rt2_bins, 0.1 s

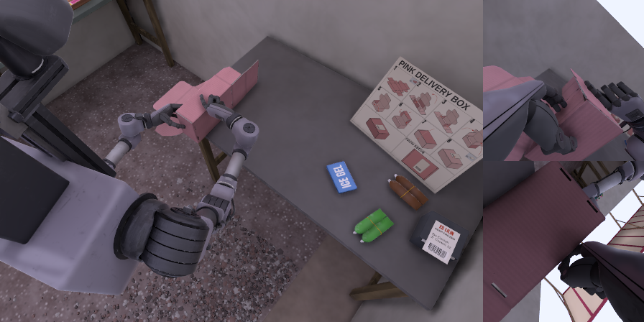R 628 6 986, 89 43 17, -42 90 -8, 0, tips 33 78 95, 26 110 121, 5 40 64, -11 37 58, -27 36 54. L 528 115 896, 6 -96 -27, -100 -6 -2, 57, tips 14 -13 125, 24 -85 126, 5 -85 125, -14 -86 121, -35 -82 111. Base. Camera -4 -402 1810, 41 22 -88, 36 -93 -6

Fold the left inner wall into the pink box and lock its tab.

0 128 128 128 128 128 128 255 128 128 128 128 128 128 128 128 128 128 128 128 128 128 128 125 125 128 126 128 116 107 128 132 128 128 127 128 128 127 128 128 128 128 128 128 128 128 128 128
